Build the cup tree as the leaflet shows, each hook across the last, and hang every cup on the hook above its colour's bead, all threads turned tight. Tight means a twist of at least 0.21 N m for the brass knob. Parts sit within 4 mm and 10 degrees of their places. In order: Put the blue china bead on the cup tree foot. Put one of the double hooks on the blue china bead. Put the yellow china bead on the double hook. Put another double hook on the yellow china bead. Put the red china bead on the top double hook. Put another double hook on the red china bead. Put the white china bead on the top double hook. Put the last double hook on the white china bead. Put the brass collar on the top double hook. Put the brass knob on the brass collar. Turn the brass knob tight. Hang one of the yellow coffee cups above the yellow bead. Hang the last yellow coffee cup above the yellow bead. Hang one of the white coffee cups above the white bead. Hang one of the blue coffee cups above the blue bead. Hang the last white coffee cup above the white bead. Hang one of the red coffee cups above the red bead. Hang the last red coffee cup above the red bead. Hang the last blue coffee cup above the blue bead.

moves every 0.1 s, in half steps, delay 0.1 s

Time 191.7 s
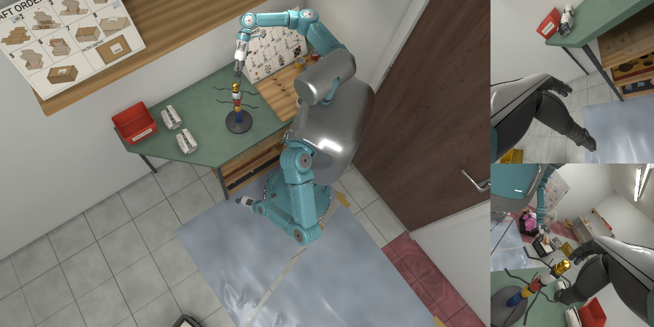C569 R483848505483596476475473407068t515505624i524588625m507588625e563817545 L489946360500600500589500454096t515512623i521394624m504394625e549852308

R500528546
R486524551
R487518545500500500500
R495512532
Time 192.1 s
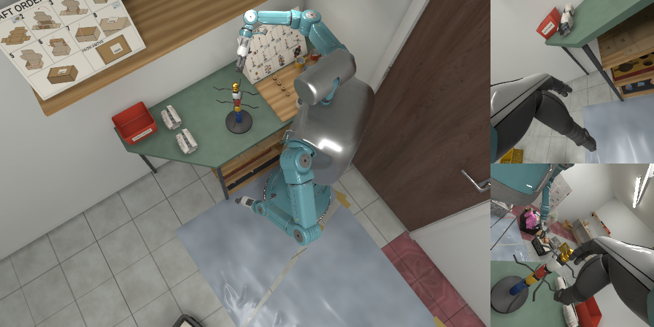C569 R482853515481595476478472407068t515505624i524588625m507588625e562819544 L488946360500600500589500454096t515512623i521394624m504394625e549852308

R500506517
hold
hold
hold
R500504500e496516498 L500504500
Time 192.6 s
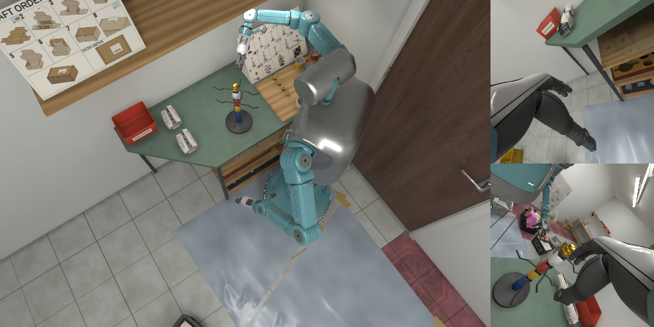C569 R481854517481595476478472407068t515505624i524588625m507588625e562819544 L488946360500600500589500454096t515512623i521394624m504394625e549852308

R500518500e494554492 L500518500e510522508
R498538501e488588486 L500536500e518540512
R498552501e486602483 L500548500e517552515
R498556501e486598483 L500554500e513554515
